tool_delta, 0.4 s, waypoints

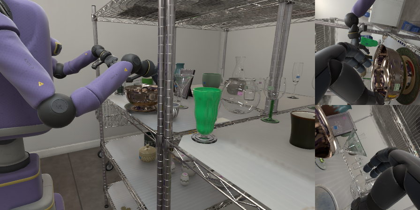R 47 118 835, 63 75 18, 41 -53 75, 54, tips 17 5 105, 26 75 107, 7 75 107. L -187 97 1043, 67 74 0, -29 27 92, 54, tips 17 -5 106, 26 -75 107, 7 -75 107. Camera 643, 0 24 97, 100 -1 0

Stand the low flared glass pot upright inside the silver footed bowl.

R436509540513494532501t500500500i500500500m500501500 L514495463500500500499t500500500i500500500m500500500
